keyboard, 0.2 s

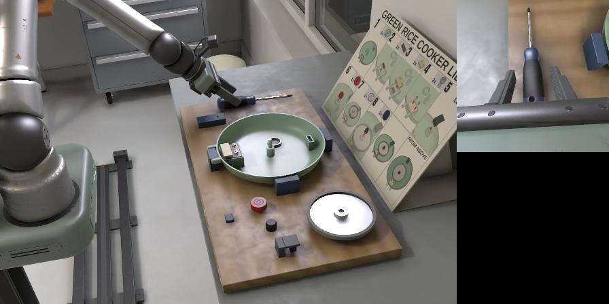R -40 717 1200, 69 71 14, 19 0 -98, 52. Camera 778, -4 60 80, 100 7 0

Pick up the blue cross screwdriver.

> f13 w1
